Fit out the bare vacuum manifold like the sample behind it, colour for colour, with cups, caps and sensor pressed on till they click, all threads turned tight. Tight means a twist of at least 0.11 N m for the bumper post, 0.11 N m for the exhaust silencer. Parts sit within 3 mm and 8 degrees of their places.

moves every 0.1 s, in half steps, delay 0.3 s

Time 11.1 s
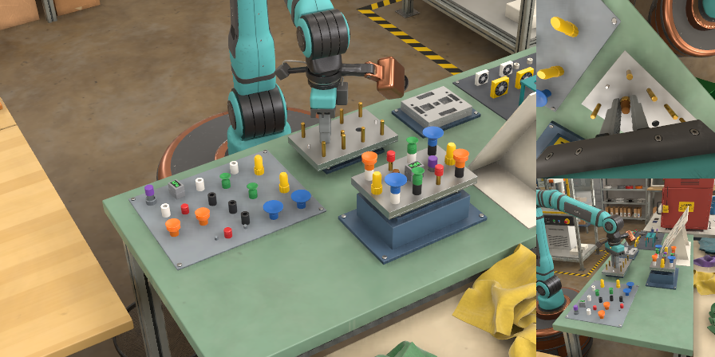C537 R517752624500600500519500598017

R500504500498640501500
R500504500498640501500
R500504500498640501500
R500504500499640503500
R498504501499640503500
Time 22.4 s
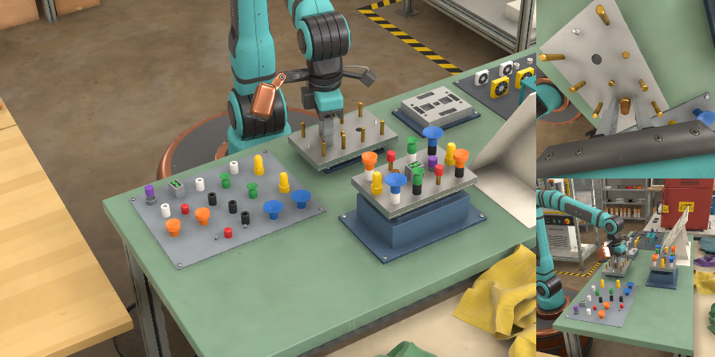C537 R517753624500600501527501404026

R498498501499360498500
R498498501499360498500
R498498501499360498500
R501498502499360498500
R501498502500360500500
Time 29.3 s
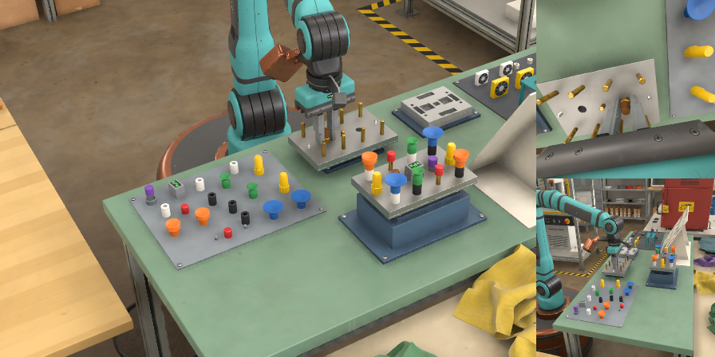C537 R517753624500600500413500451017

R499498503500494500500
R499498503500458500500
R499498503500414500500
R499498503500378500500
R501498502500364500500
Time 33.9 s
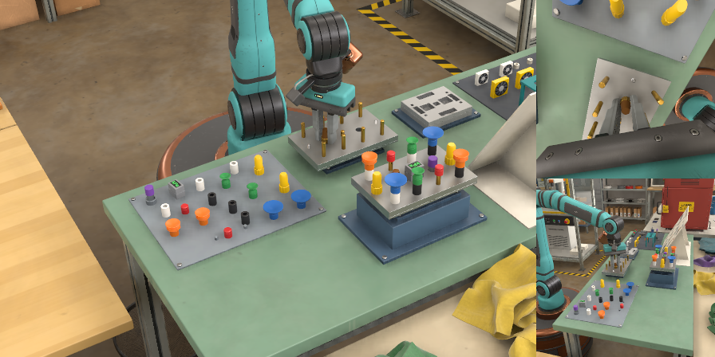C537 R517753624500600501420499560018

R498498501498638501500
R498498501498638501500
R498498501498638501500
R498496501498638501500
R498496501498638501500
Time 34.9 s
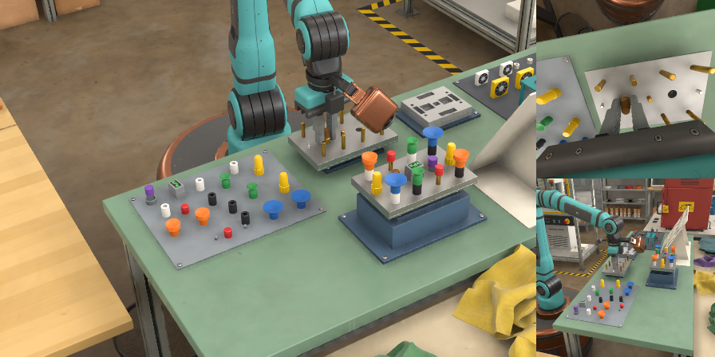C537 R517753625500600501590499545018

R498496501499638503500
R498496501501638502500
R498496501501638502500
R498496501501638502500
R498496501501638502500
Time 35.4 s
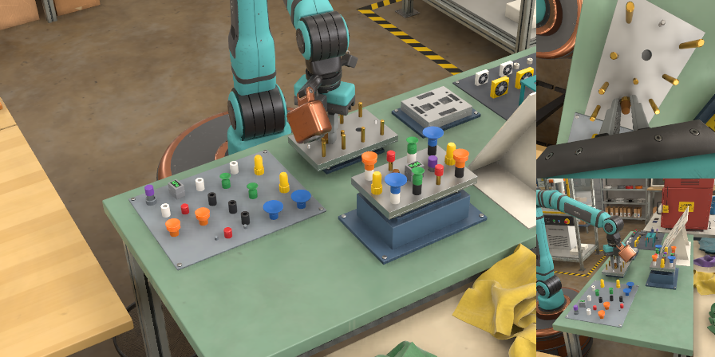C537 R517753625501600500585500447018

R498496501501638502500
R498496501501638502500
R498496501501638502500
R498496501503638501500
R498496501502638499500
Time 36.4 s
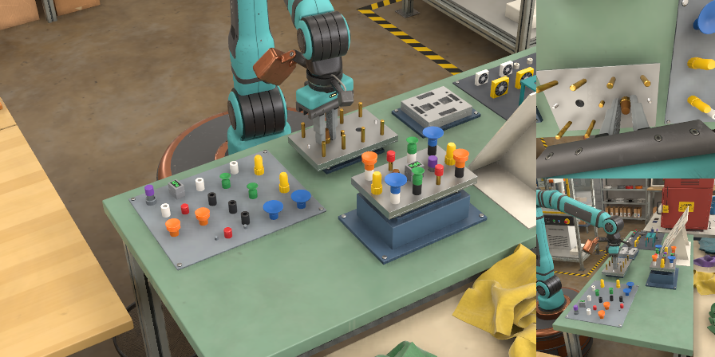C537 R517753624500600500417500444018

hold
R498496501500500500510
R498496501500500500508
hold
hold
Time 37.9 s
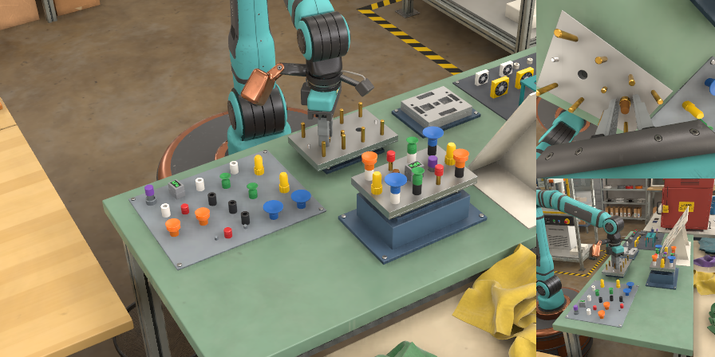C537 R517753624500600501486500401026

R499498503498360501500
R499498503497360499500
R501498502499360498500
R500498500499360498500
R500498500499360498500
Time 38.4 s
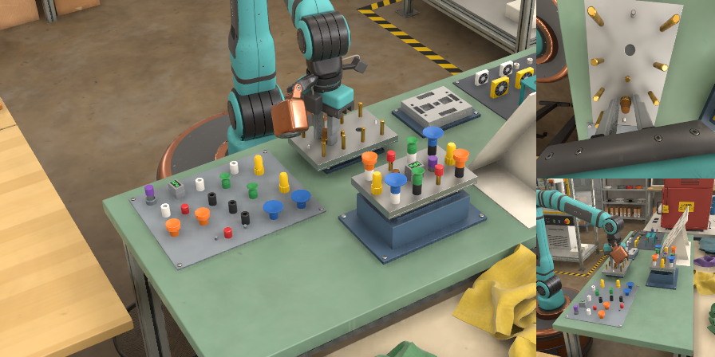C537 R517753624499600500579501438026

R498498501499360498500
R499496503499360498500
R499496503500360500500
R499496503500360500500
R499498503500360500500
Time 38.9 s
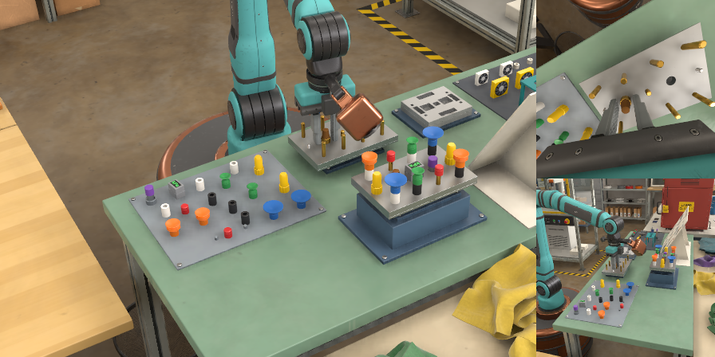C537 R517753624500600500593500537026

R498498501502360499500
R498498501502360499500
R500498500502362499500
R501498502500362500500
R501498502500360500500
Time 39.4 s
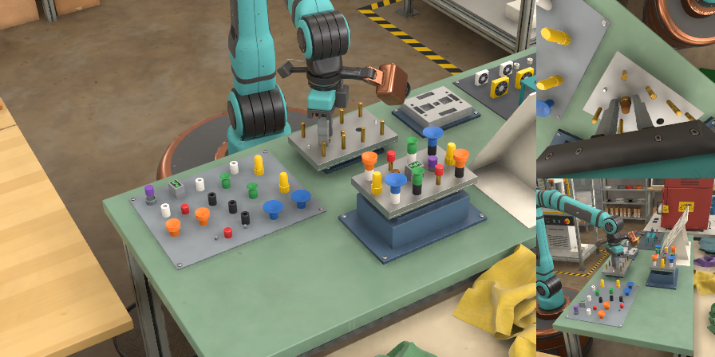C537 R517752624499600500515500599026

R499498503500360500500
R499498503502360499500
R499498503502360499500
R501498502500364500500
R500498500500402500500
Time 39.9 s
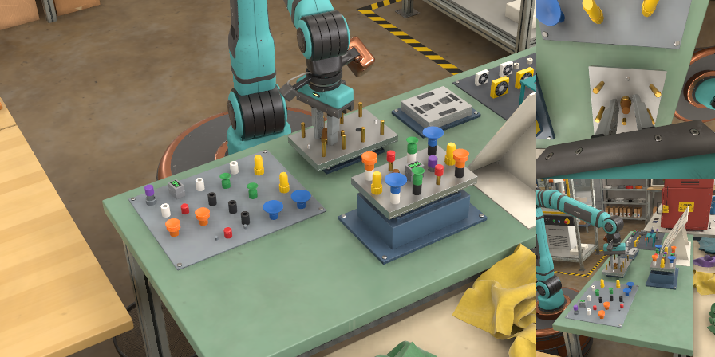C537 R517753624500600499422500563026

R498498501501446502500
R498498501501482502500
R499498503501496502483
hold
R501496502500502500500
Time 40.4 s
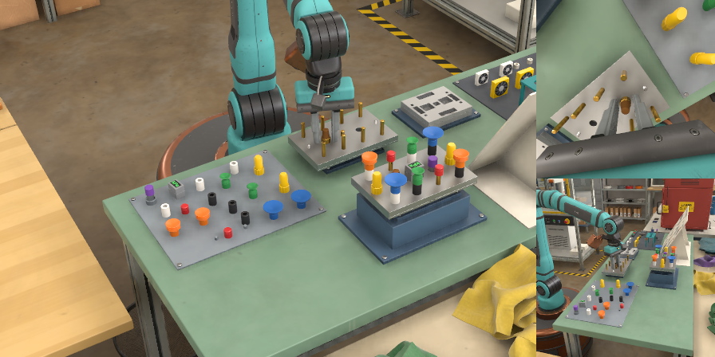C537 R517753624500600500400500493026

hold
hold
hold
hold
hold
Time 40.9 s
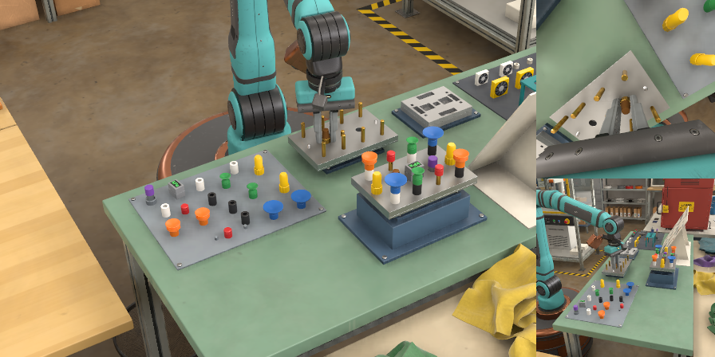C537 R517753624500600500400500493017

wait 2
R498496501498544501500
R498496501498590501500
R498496501500626500500
R499496503499634498500
R499496503499636498500
R499494503499636498500
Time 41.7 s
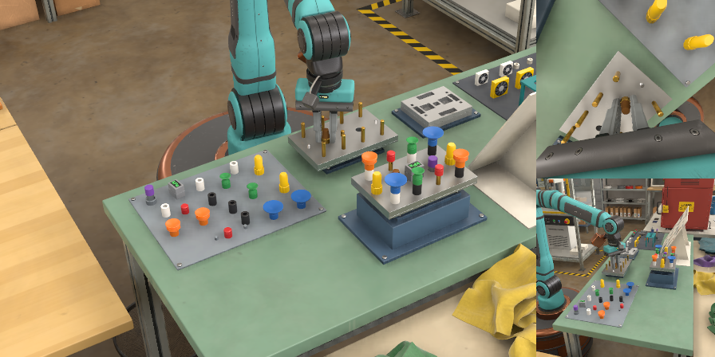C537 R517753624499600500403499524017

R499494503500638500500
R499494503500638500500
R501494502498638501500
R500494500498636501500
R500494500498636501500
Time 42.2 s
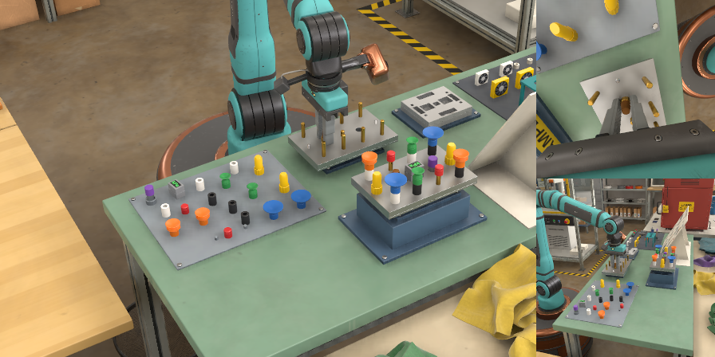C537 R517753624500600501469499595017

R500494500498636501500
R500494500498638501500
R500494500498638501500
R500494500498638501500
R500494500496638501500
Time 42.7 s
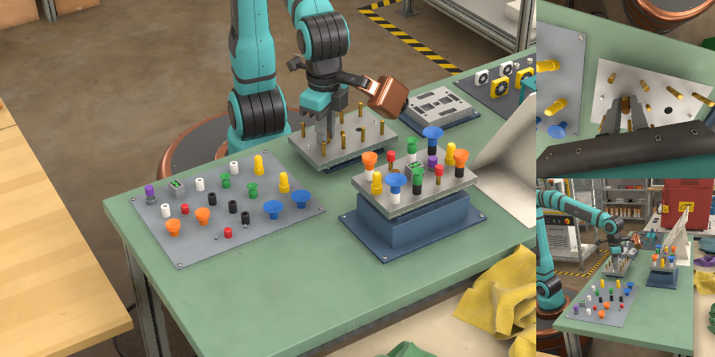C537 R517753625500600501565499576017

R500494500499636503500
R498494501499638503500
R498494501499638503500
R498494501499640503500
R499496503499638503500
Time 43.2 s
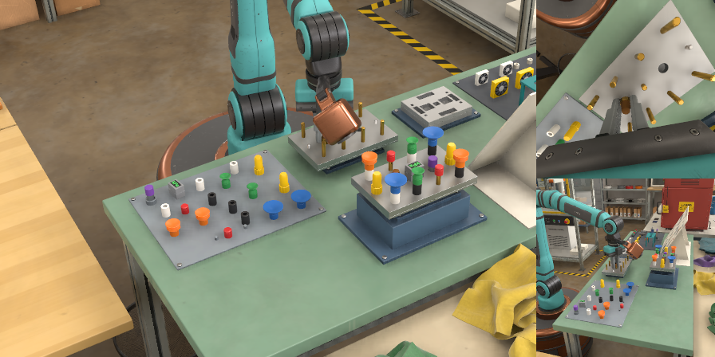C537 R517753625501600501599500485017

R499496503501630502500
R501496502500592500500
R501496502500550500500
hold
hold
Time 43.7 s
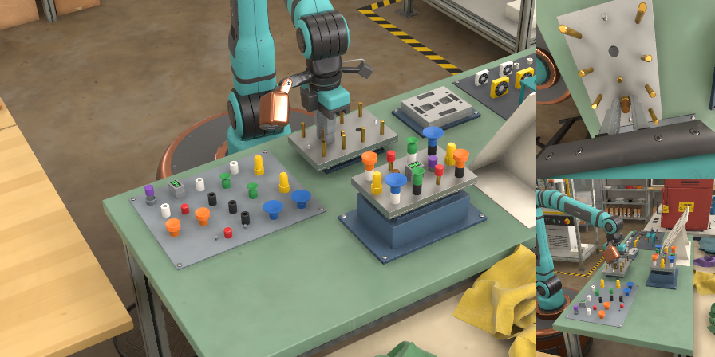C537 R517752624500600500541500409018

hold
hold
R498498501500502500510
R498498501500502500508
hold
hold
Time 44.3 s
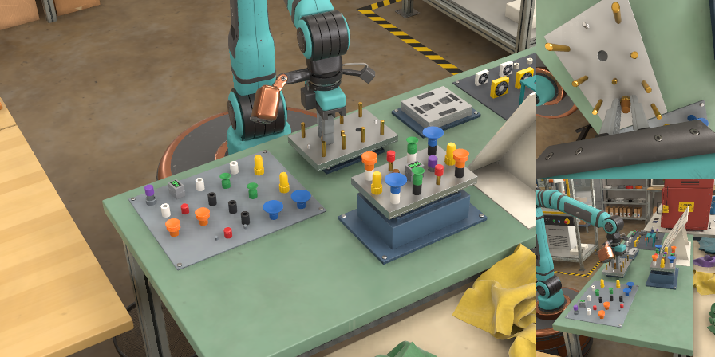C537 R517752624500600500529500404018

R501490502
R501476502
R496450501
R487422500500498500500
R469418495500478500500
R447442486500444500500
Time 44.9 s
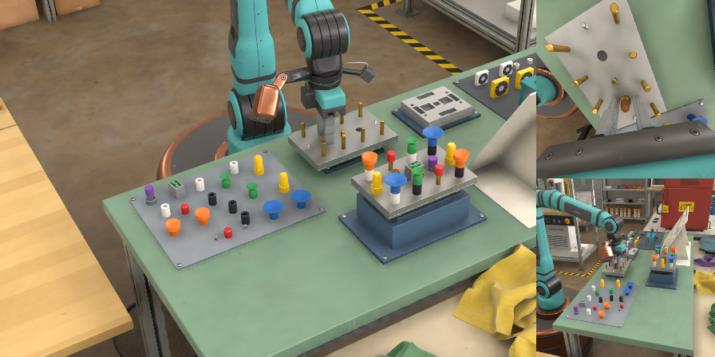C537 R517751624500600500528500404026

R433478480500412500504
R428502479500396500500
R431510482500390500500
R436510485500390500500
R438512484500390500500
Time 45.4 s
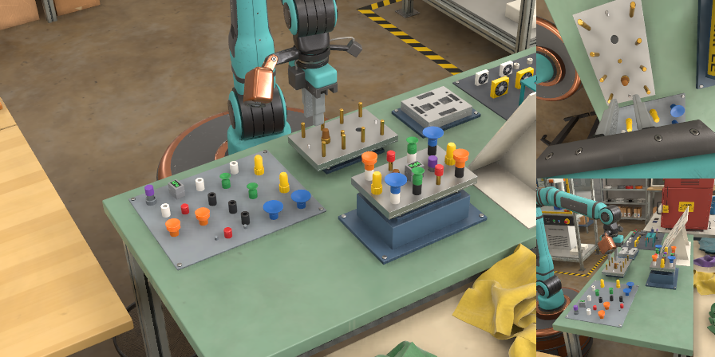C537 R510739622500600500552500415030

R438512484500390500500
R436514483498390501500
R431516482498390501500
R433522482500404500500
R442534483500428500500
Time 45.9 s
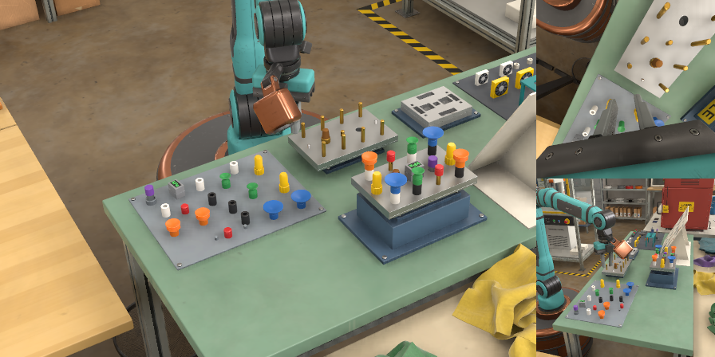C537 R496742618500600501598500479030

R456536489500456500500
R475530495
R489516499
hold
hold
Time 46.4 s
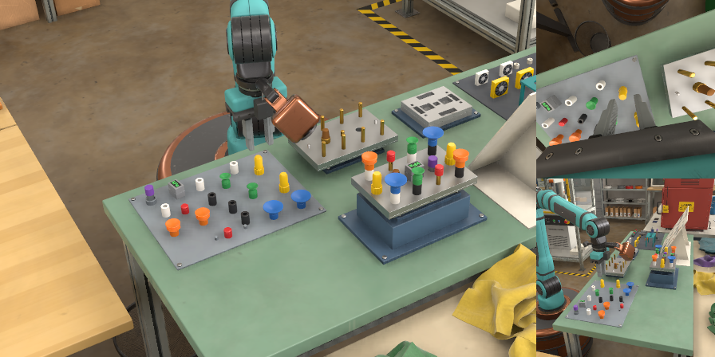C537 R483748614500600500591500542030

hold
hold
hold
R501498504
R501500504
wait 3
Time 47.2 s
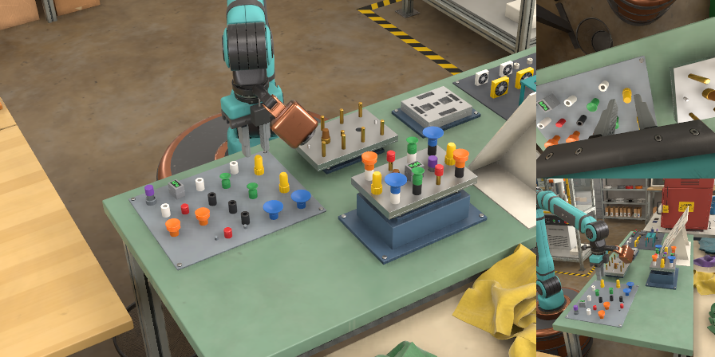C537 R482750614500600500590500544030

R502504499
R505512496
R505526496
R504536499
R502536499
R500528500
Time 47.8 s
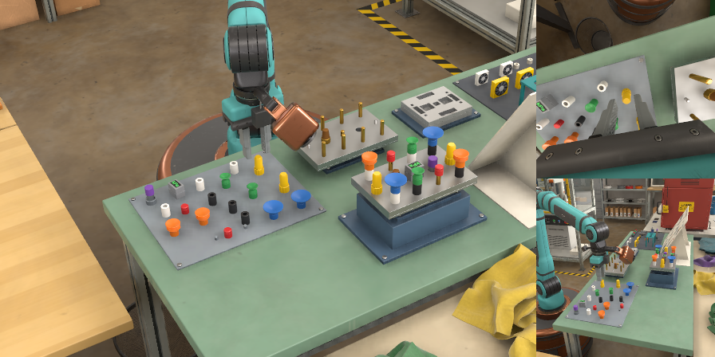C537 R483752613500600500590500544030

R501516502
hold
R501500502
R501498502500500500478
hold
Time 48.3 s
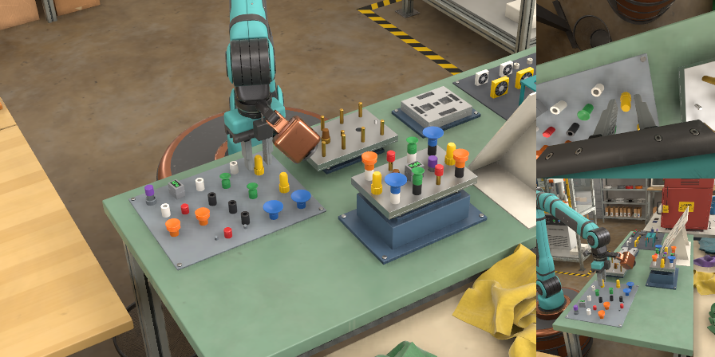C537 R483758613500600500590500544030

hold
hold
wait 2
R500486500
R501470502
R506442504
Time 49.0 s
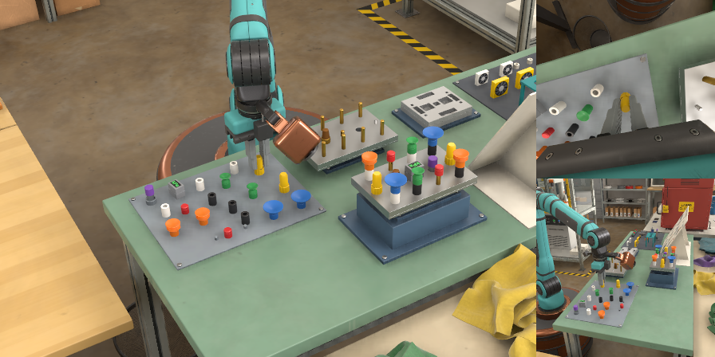C537 R483758613500600500590500544014

R518420509500498500500
R547420521500488500500
R578434534500476500500
R600452543499466498500
R608466547499460498500
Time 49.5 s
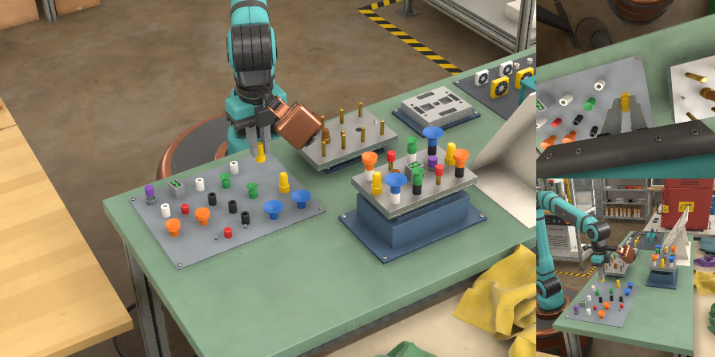C537 R485749614500600500589500545014

R605474546501458497500
R601476545502456499500
R598478542502456499500
R598478542499456498500
R598478542501456497500
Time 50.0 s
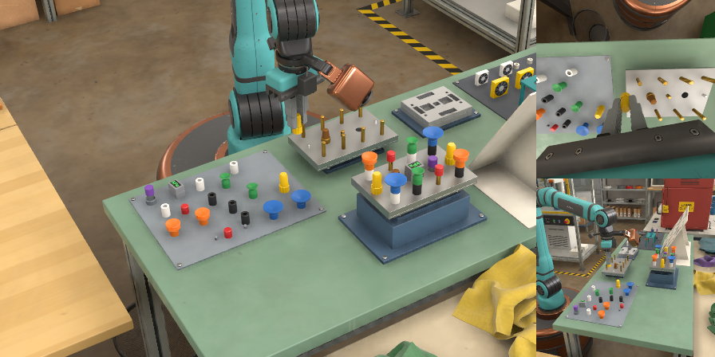C537 R505740622499600500575501567014

R601476545501456497500
R605476546502456499500
R608480547499460498500
R598506542499468498500
R579536536501478497500
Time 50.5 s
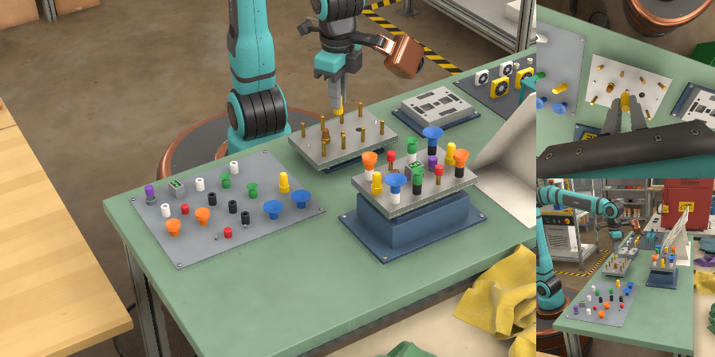C537 R526735631499600500549500587014

R549558522
R523558512
R506544504
R501526502
R499512503
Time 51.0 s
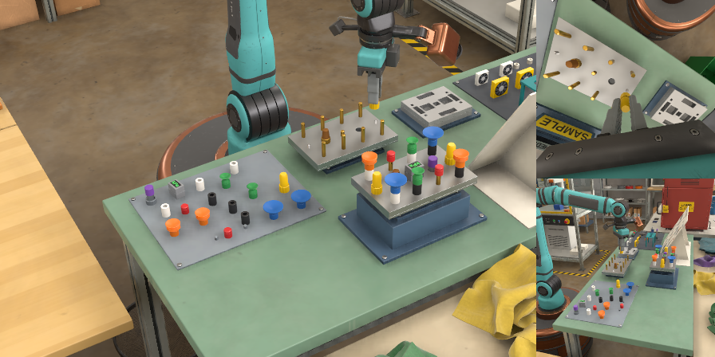C537 R543740638500600500532500595014

hold
hold
hold
hold
hold
R498504501
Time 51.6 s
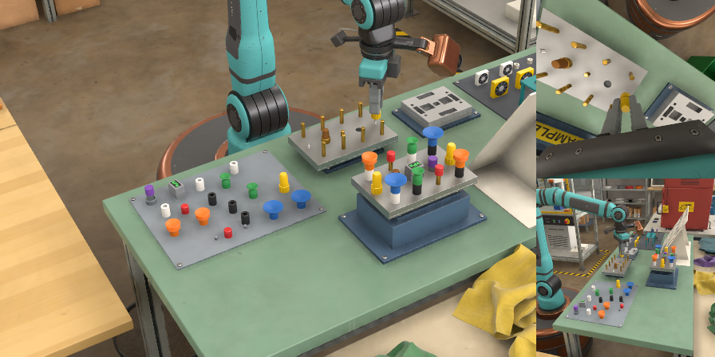C537 R544745639500600500532500595014

R498510501
R498516501
R498518501
R499514503
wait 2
R498502501500544500500
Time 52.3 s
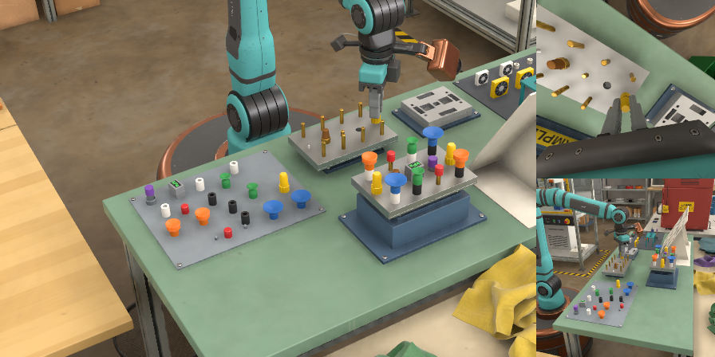C537 R544748639500600501532499595015

R498502501498590501500
R498502501498624501500
R498502501498634501500
R498502501500636500500
R498502501500638500500
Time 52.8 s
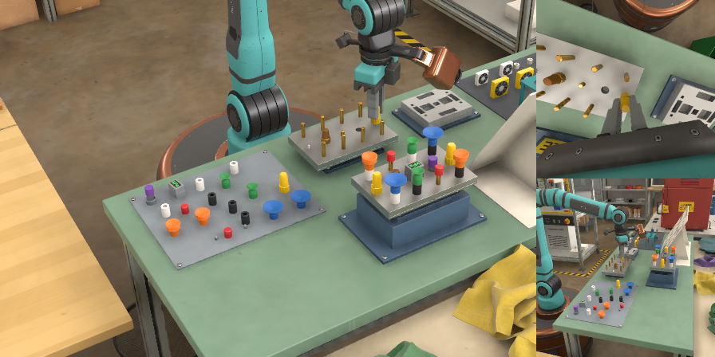C537 R544748639500600500559500581014

R498502501501638502500
R498502501501638502500
R498502501501638502500
R498502501501638502500
R498502501501638502500
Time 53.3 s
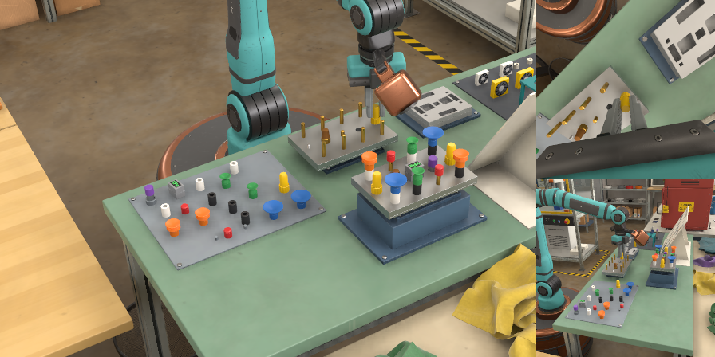C537 R544748639500600500600500493014

R498502501501638502500
R498502501501638502500
R499502503501636502500
R499502503500636500500
R499502503500638500500
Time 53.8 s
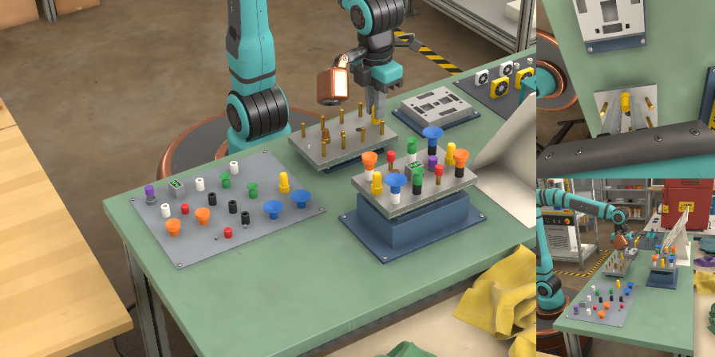C537 R544748639500600500547500412014

R499502503502638499500
R498502501502630499500
R498502501502592499500
R498502501500550500500
hold
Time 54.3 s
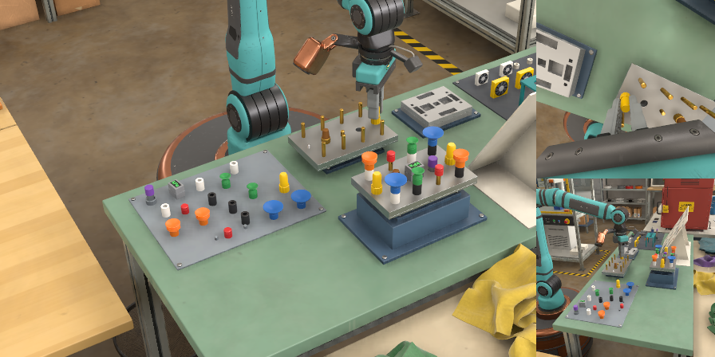C537 R544748639500600499450500414014

hold
hold
hold
R498502501500500500510
R498502501500500500508
hold
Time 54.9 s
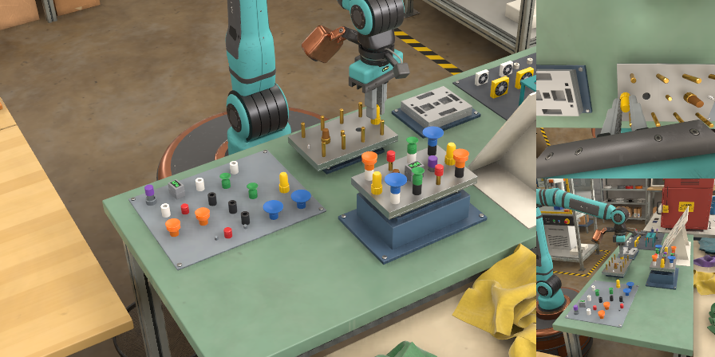C537 R544748639500600500426500433014

hold
R499496503500474500500
R499496503500430500500
R499498503500390500500
R499498503500368500500
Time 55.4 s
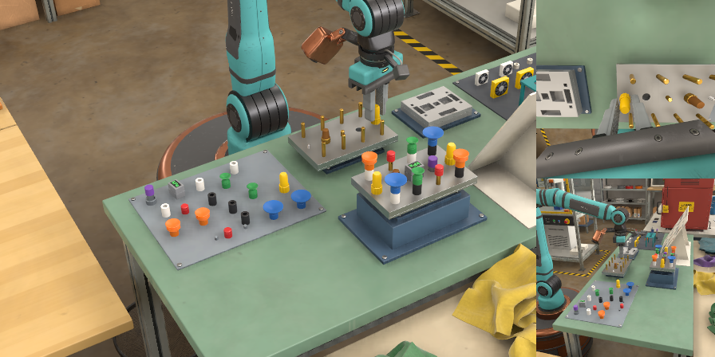C537 R543749639500600500426500433022

R499498503500362500500
R501498502500360500500
R501498502500360500500
R498498501499360498500
R498496501499360498500
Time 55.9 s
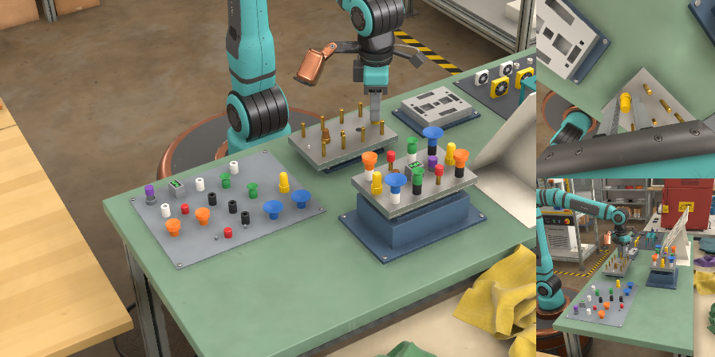C537 R543749639500600500500500400022

R498496501499360498500
R499496503497360499500
R499498503497360499500
R499498503499360498500
R499498503499360498500
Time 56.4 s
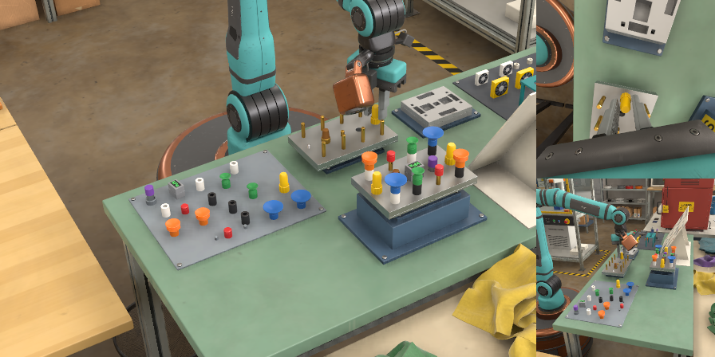C537 R544749639500600501586501450022

R498498501499360498500
R498498501499360498500
R498498501500360500500
R499498503500360500500
R499498503502360499500
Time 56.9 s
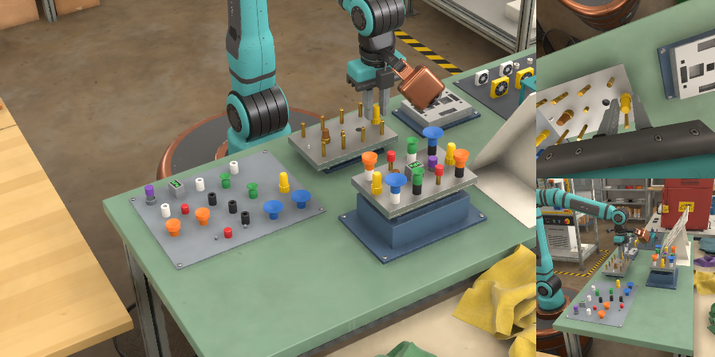C537 R544749639500600500587500549022

R499496503502360499500
R498496501502360499500
R498498501500360500500
R498498501500360500500
R499498503500360500500
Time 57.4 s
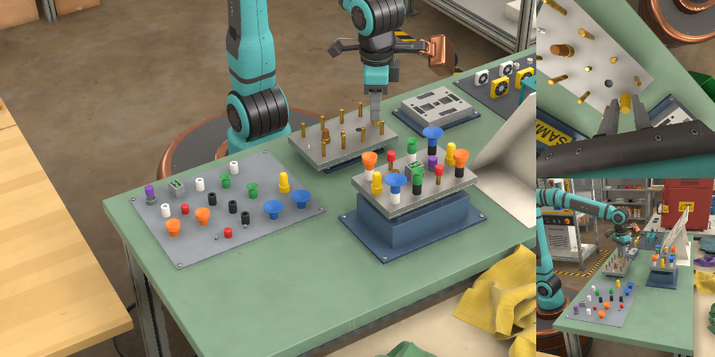C537 R544749639500600500501500600022

R499498503502360499500
R499498503502360499500
R498498501500362500500
R498498501500362500500
R499496503500386500500
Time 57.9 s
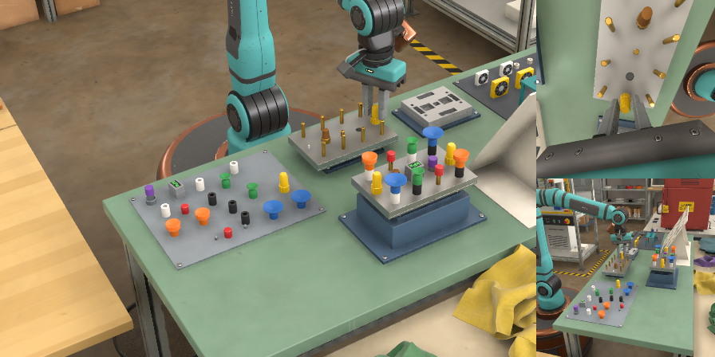C537 R544749639500600500414500551022

R499498503501428502500
hold
hold
R501498502500500500485
hold
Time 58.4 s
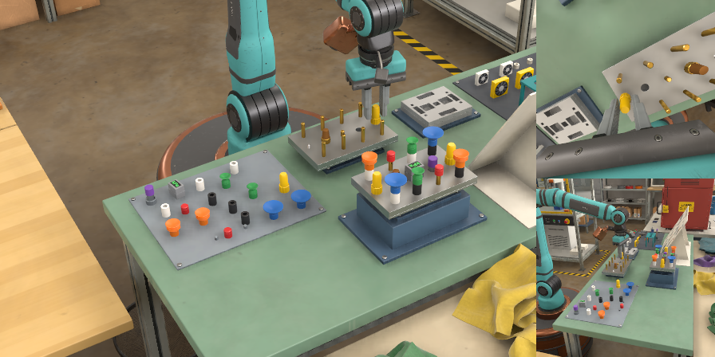C537 R544749639500600500404500472022

R498496501
hold
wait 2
R498496501500546500500
R498496501498590501500
R498496501498626501500
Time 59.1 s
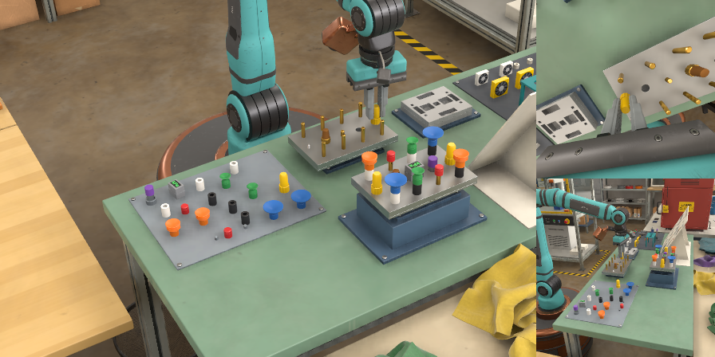C537 R544749639500600500404500471014

R498496501500636500500
R498496501500638500500
R498496501498638501500
R498496501498636501500
R498496501500636500500
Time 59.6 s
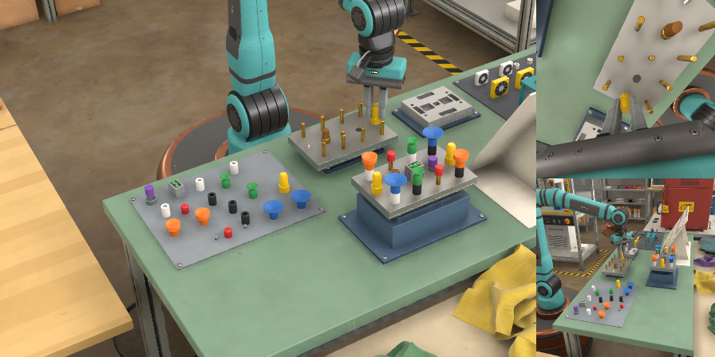C537 R544749639500600500409500541014

R498496501500636500500
R498496501500638500500
R498496501501638502500
R498496501501638502500
R498496501501636502500
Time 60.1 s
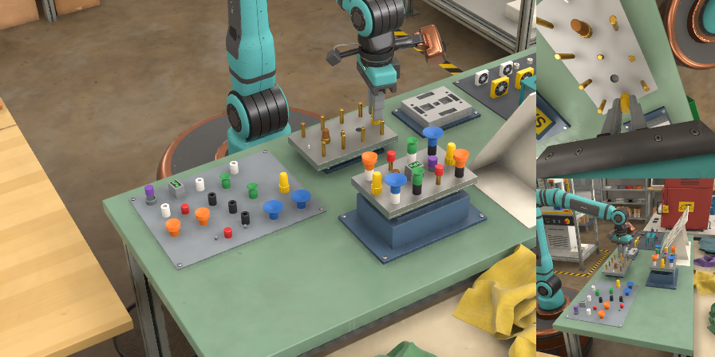C537 R544749639500600500487500599014

R498496501501636502500
R498496501501636502500
R498496501501638502500
R498496501501638502500
R498496501501638502500
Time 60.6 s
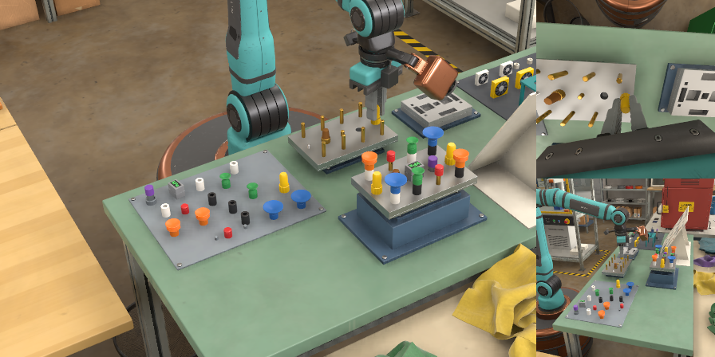C537 R544749639500600500578500563014

R498496501501636502500
R498496501501636502500
R498496501501636502500
R498496501501638502500
R498496501501638502500
